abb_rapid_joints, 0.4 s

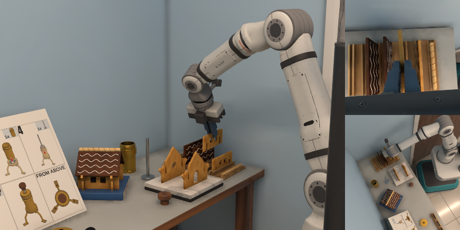R joints -7 18 104 145 -54 95, 597 -35 127, 21 -44 -87, -92 -39 -2, 6. Torso joints 362. Camera -738 961 568, 82 -52 -22, -53 -85 -1
MoveAbsJ [-7.5,17.7,103.7,144.7,-54.3,94.7], vmax, fine, tool0;
g_MoveTo 5.9;
Set_torso [362.3];

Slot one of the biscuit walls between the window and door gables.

MoveAbsJ [-11.9,8.5,120.4,116.9,-35.8,108.0], vmax, fine, tool0;
g_MoveTo 6.9;
